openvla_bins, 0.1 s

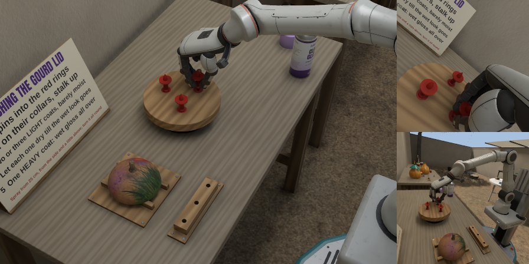R -1 -144 1496, 1 62 79, -87 -38 31, 3, tips 21 50 176, 34 76 178, 8 73 176, -14 61 80, -31 59 72. Base. Camera 1920, 0 -67 -74

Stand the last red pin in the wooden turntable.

128 128 128 128 128 128 0 128 128 128 128 128 128 128 128 128 128 128 128 128 128 128 128 128 128
